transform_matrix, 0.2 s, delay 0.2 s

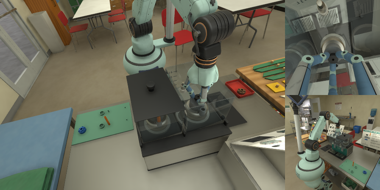R 539 95 1009, -1 -1 -100, 70 71 -1, 21, tips 0 -17 146, 17 8 146, -17 11 145. Base. Camera 868 -133 1418, -71 5 -70, 21 97 -15
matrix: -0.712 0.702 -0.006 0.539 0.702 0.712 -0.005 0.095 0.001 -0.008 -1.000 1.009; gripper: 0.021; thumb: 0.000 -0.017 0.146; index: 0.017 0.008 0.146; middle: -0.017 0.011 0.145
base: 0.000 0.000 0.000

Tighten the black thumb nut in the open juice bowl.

matrix: 0.175 0.984 0.004 0.541 0.984 -0.175 -0.002 0.094 -0.001 0.004 -1.000 1.009; gripper: 0.006; thumb: 0.000 -0.004 0.141; index: 0.000 0.001 0.137; middle: -0.007 0.000 0.139
